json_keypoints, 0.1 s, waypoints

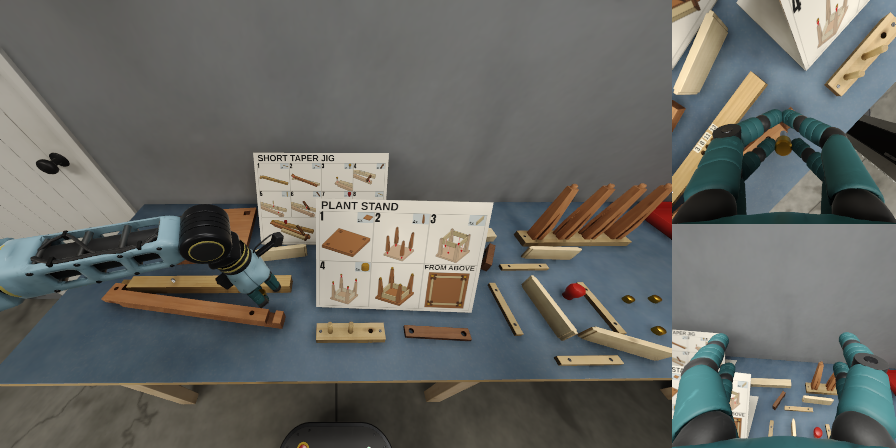R 380 -485 551, 97 3 -22, 4 -100 8, 112, tips 19 -66 131, 19 66 131, -19 66 131, -19 -66 131. L 396 153 147, 15 -18 -97, -77 -64 0, 0, tips 18 4 130, 19 -9 130, -19 -17 131, -19 16 131. Base. Head 0 45. Camera 134 -1 613, 71 0 -71, 0 -100 0
{"right": {"points": [262.8, -488.4, 578.2, 376.8, -419.7, 546.4, 382.6, -550.9, 556.5], "thumb": [18.6, -65.8, 131.2], "index": [18.6, 65.7, 131.2], "middle": [-18.6, 65.7, 131.2], "ring": [-18.6, -65.7, 131.2]}, "left": {"points": [378.6, 173.7, 263.4, 388.5, 146.2, 146.6, 403.9, 158.9, 146.6], "thumb": [18.3, 4.3, 130.5], "index": [18.6, -8.8, 130.1], "middle": [-18.6, -16.6, 131.2], "ring": [-18.6, 15.7, 131.0]}, "base": [0.0, 0.0, 0.000], "head": [-0.001, 0.787]}

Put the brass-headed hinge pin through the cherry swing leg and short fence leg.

{"right": {"points": [262.8, -488.6, 578.0, 376.9, -420.0, 546.2, 382.5, -551.2, 556.3]}, "left": {"points": [390.2, 248.6, 256.4, 402.2, 223.7, 139.1, 416.7, 238.9, 139.3], "thumb": [18.3, 1.6, 129.4], "index": [18.6, -5.0, 128.7], "middle": [-18.6, -11.5, 129.6], "ring": [-18.6, 10.2, 129.5]}, "base": [-0.2, -0.5, 0.000], "head": [-0.004, 0.785]}
